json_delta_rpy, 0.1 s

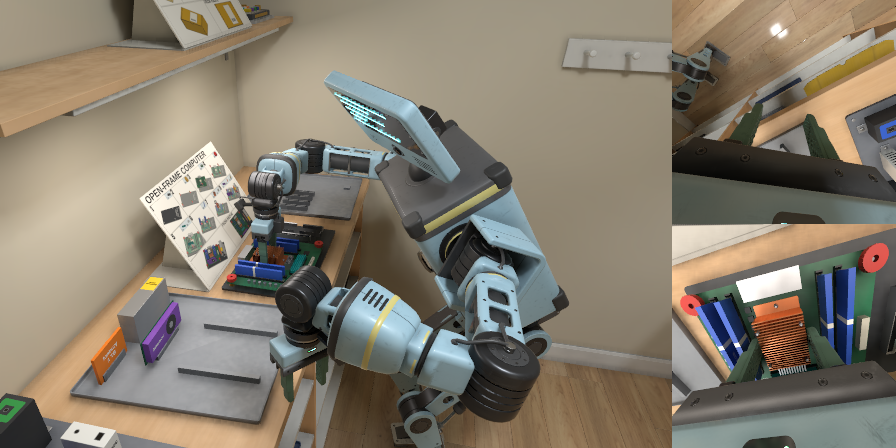R 525 -116 61, 1 0 -100, -33 -94 0, 63. L 459 411 113, 1 0 -100, 89 46 1, 58. Base. Camera 492 1002 786, -12 -86 -50, -99 13 2

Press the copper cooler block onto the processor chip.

{"right": {"grip": 0.66}}
